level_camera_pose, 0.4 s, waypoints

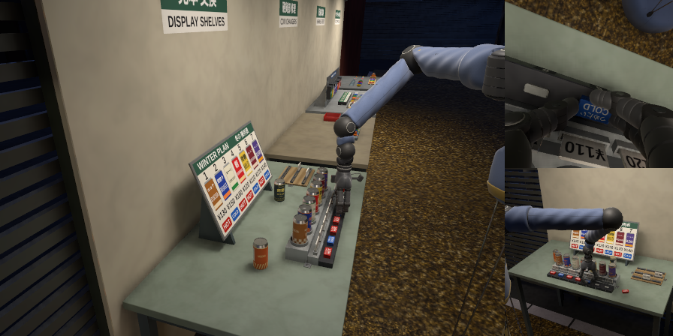R 373 753 1355, -2 100 -6, -6 -6 -100, 24, tips 0 -23 175, 15 10 172, -15 37 179. Base. Camera 797, -1 38 92, 100 1 0
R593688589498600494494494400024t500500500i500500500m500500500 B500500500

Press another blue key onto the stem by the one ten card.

R593688589498600494495493400034t500494500i500507501m500506500
